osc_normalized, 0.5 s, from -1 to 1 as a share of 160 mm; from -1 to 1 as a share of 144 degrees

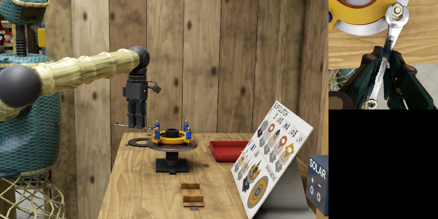R 584 -227 176, -1 -1 -100, -19 -98 1, 13. Base. Camera 881 -1688 512, -13 97 -19, 99 14 1

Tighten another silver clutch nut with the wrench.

[0.011, 0.036, 0.000, 0.000, 0.001, -0.033, 1.00, 0.000, 0.000, 0.000]
